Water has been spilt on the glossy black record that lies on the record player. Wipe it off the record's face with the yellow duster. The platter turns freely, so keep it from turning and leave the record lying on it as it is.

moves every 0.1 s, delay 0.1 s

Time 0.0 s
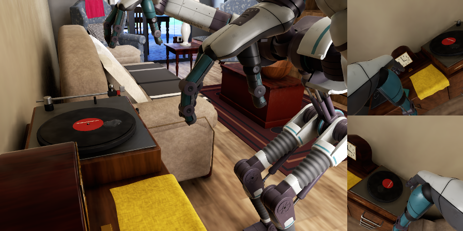C523 R468529465500600501406500465119t521486652i530630654m506630655e477502585 L518540363501600500594500534119t522514652i530370654m506370654e632550341

hold
R496505502t500503501i500497501m500496500 L498502501500502500500t500497501i500503501m500504500
R490513505499499501500t500507501i500493501m500493500 L494506502500505500500t500493501i500507501m500507500
R482523509499498502500t500510501i500490501m500490500 L488510504500509500500t500490501i500510501m500510500
R476531513499497503500t500511501i500489500m500489500 L483513506500513500500t500489500i500511500m500511500
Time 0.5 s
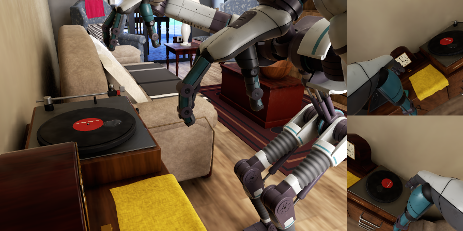C523 R466532467499600500407499464113t521491653i530624655m506625654e477504587 L517541364501600499596500529113t522509653i530376655m506375654e631550341

R472537515498496503500t500510500i500490500m500489500 L480516507500516500500t500490500i500510500m500511500
R470542515498496503500t500511500i500490500m500489500 L479518508500517500500t500489500i500510500m500511500
R472547512498497503500t500510500i500490500m500489500e502529524 L479519508500518500500t500489500i500510500m500511500e491508500
R476550508498497503500t500511500i500489500m500489500e501528519 L479519508501518500500t500488500i500511500m500511500e484513502
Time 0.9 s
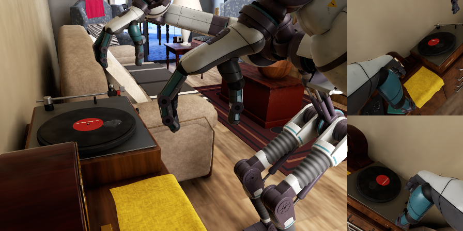C523 R454548472495600498409495459087t522504653i530611655m506612654e477515597 L509548367501600499600499506087t522496653i530389655m506388654e626555342

R483548503t500511500i500489500m500489500e500526512 L478519507501517501500t500489500i500511500m500512500
R489543498499499502500t500510500i500489500m500488500e499521506 L477522508501518501500t500489500i500511500m500512500
R495535495t500509500i500489500m500488500e498516501 L477528507500518500500t500490500i500510500m500511500
R499524496t500509500i500489500m500489500e498512499 L477533506500517500500t500492500i500505500m500505500
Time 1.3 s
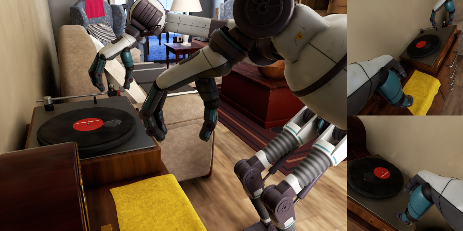C523 R447568473492600497410492457060t521517653i530597655m506598655e477526602 L499557370500600500598500479059t522482653i530402655m506403655e619561343

R500515497t500509500i500494500m500495500 L479542506500515500500t500498500i500504500m500503500
R499505498t500498500i500498500m500499500 L481545503500512501500t500498500
Rt500507499i500493499m500496499 L485545501500508501500i500504500m500502500
Rt500501500i500499500m500498500 L491541500t500492499i500507499m500504499
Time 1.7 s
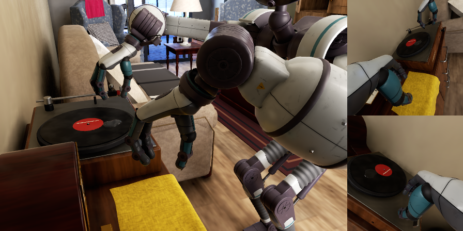C523 R447573472492600496410491457047t521523654i530590655m506590655e476529601 L490574372500600500592500460050t522477653i530408655m506407654e612570345

Rt500501500i500499500m500499500 L495531499500501500500t499500500i500501500m500501500
Rt501510499i500496499m500497500 L497522499t500501500i500498500m500499500
Rt500502500i500501500m500501500 L498513500
L499505500t500501500
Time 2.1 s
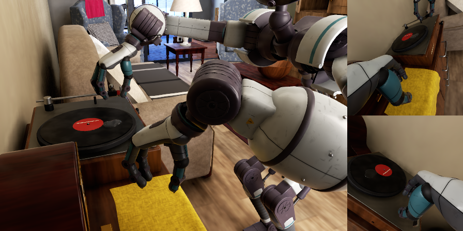C523 R447573472492600496410491457036t522529653i530585654m506587654e476529601 L488587372500600500591500458047t521476653i530409655m506409654e613575347

Rm500502500
hold
hold
R500502498 L500503500
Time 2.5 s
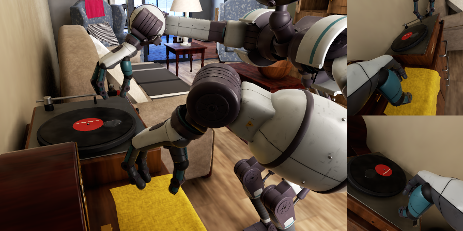C523 R447573472492600496410491457040t522528653i530588655m506589654e476529601 L488587372500600500591500458048t522476653i530408655m506408654e613575347

R501505496 L500508500
R501508493 L500515501
R500510491 L500520501
R500509491 L500521501
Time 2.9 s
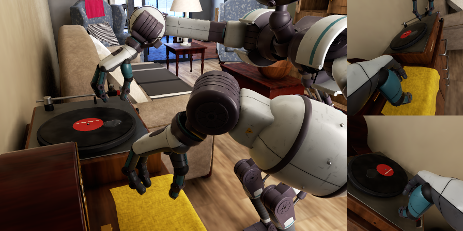C523 R447575470492600496410491457040t521528653i530588655m506589654e476530600 L488592372500600500591500458048t521476653i530408655m506408654e614577347

R500507493 L500519501
R501505495 L500515501
L500510501
R500502499 L500506500
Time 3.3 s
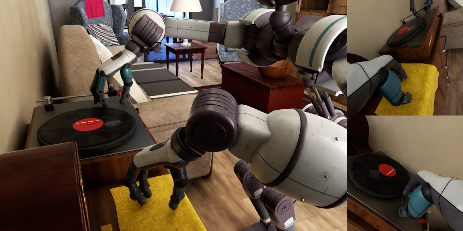C523 R447577467492600496410491457040t521528653i530587655m506589654e475531597 L488599373500600500591500458048t521476653i530408655m506408654e616579348

L500504499
hold
L499502499
Ri500502500 L499502499
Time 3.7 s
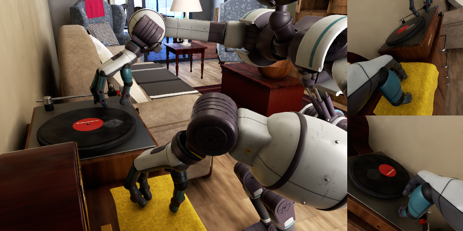C523 R447577467492600496410491457040t521528653i530587654m506589654e474531597 L488600373500600500591500458048t522476653i530408655m506408654e617580348

hold
Li500499500
Ri501501500
R500502500 Li501500500
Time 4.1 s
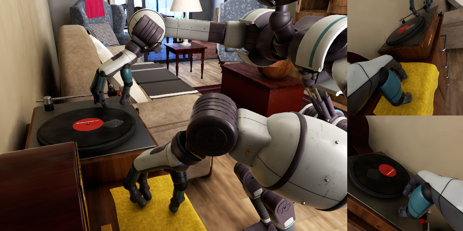C523 R447577467492600496410491457040t521528653i529588654m506589654e474531597 L488600373500600500591500458048t522476653i530408655m506408654e617580348

Lt500496500i500504500m500503500
Ri500501501 Lt500495500i500505500m500505500
R499502500
R499503499 Lt500496500i500505500m500505500
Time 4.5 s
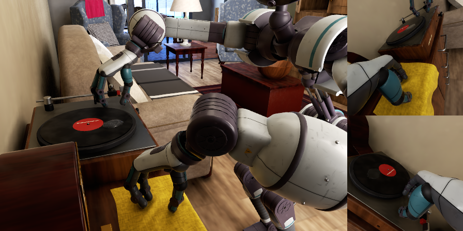C523 R447577467491600496410491457040t521528653i530588654m506589654e474531597 L488600372500600500591500458042t522473653i530411655m506411654e617580348

Lt500497500i500505500m500505500
R500503500 Lt500497500i500505500
Lt500496500i500505500m500505500
Lt500496500i500505500m500505500
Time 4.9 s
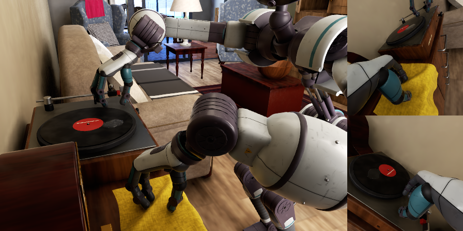C523 R447577467491600496410490457040t521528653i530588655m506589654e474531597 L488600372500600500591500458034t522471653i530416655m506416654e617580348

Lt500496500i500505500
Lt500495500i500505500m500505500
Lt500495500i500505500m500505500
Lt500495500i500505500m500505500
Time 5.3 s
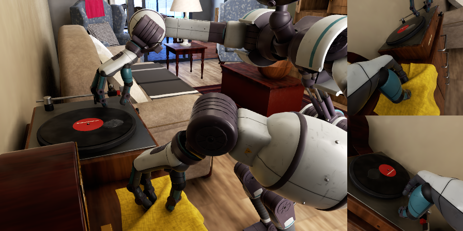C523 R447577467491600496410490457040t521528653i530588655m506589654e474531597 L488600372500600500591500458024t522466653i530422655m506422654e617580348

Lt500495500i500506500m500505500
Lt499495500i500506500m500505500
Lt499494500i500506500m500505500
Lt500494500i500506500m500505500
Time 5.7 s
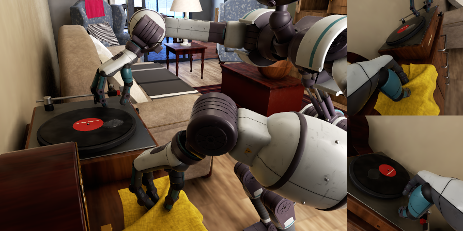C523 R447577467491600496410490457040t521528653i530588655m506589654e474531597 L488600372500600500591500458013t522462654i530429655m506428654e617580348

Lt500494500i500506500m500505500
Lt500493500i500506500m500505500
Ri500500499 Lt500493499i500507499m500505500
Lt500492499m500505500
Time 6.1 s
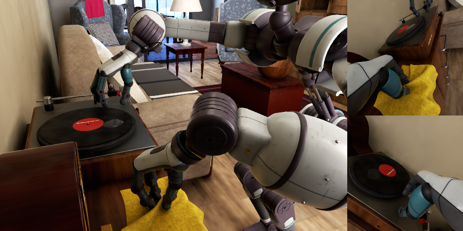C523 R447577467491600496410490457040t521528653i530589655m506589654e474531597 L488600372500600500591500458002t521457654i530435656m506434655e617580348

Lt500492499m500505500
Lt500495499i500504499m500501500
Ri500500501 Lt501482494i499512495m500505497
Lt503469487i498520491m501510494
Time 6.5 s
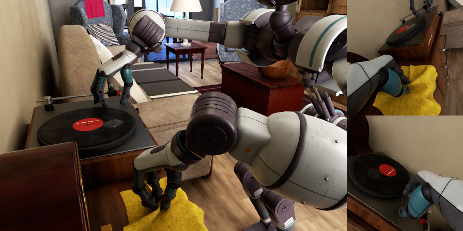C523 R447577467491600496410491457040t521528653i530589654m506589654e474531597 L488600372500600500591500458000t521456655i530437655m506437655e616580348

R499503499 Lt504461483i498525488m501513493
hold
R499503500 L499502499i495523489
L499500499
